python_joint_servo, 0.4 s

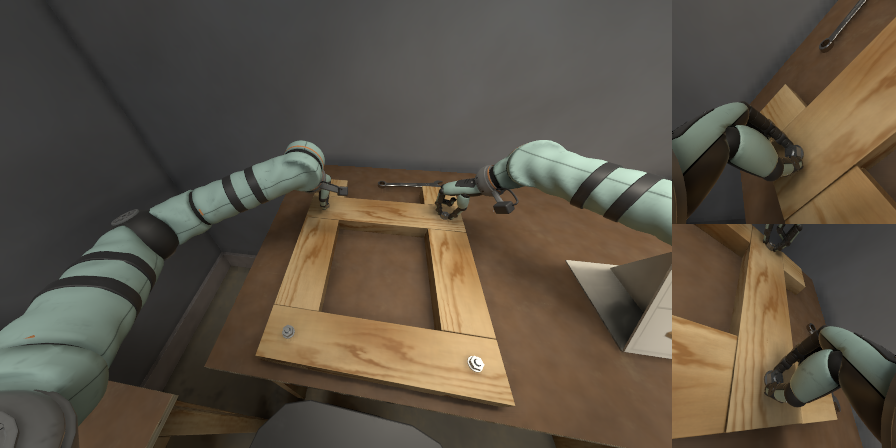R joints 86 58 -75 79 123 -57 -12, 617 -162 50, 0 0 -100, 52 85 0, 6, tips 12 25 104, 14 49 105, 6 37 57. L joints 70 47 -50 97 73 -98 90, 608 148 51, 0 0 -100, -100 -4 0, 5, tips 13 -27 104, 14 -51 105, 5 -37 56. Torso joints 201. Base. Camera 171 18 460, 66 15 -74, 19 -98 -3
right.servo_j([1.492, 1.015, -1.300, 1.376, 2.138, -0.992, -0.207])
right.gripper.move(0.006)
right.move_thumb(0.012, 0.025, 0.104)
right.move_index(0.014, 0.049, 0.105)
right.move_middle(0.006, 0.037, 0.057)
left.servo_j([1.230, 0.819, -0.872, 1.692, 1.276, -1.719, 1.572])
left.gripper.move(0.005)
left.move_thumb(0.013, -0.027, 0.104)
left.move_index(0.014, -0.051, 0.105)
left.move_middle(0.005, -0.037, 0.056)
torso.move(0.201)
base.move(0.000, 0.000, 0.000)

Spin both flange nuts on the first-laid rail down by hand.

right.servo_j([1.645, 1.072, -1.548, 1.597, 1.586, -0.829, 0.752])
right.gripper.move(0.000)
right.move_thumb(0.015, 0.038, 0.100)
right.move_index(0.015, 0.038, 0.101)
right.move_middle(0.006, 0.037, 0.055)
left.servo_j([1.173, 0.874, -0.788, 1.630, 1.433, -1.390, 0.816])
left.gripper.move(0.000)
left.move_thumb(0.014, -0.039, 0.100)
left.move_index(0.015, -0.039, 0.101)
left.move_middle(0.005, -0.037, 0.054)
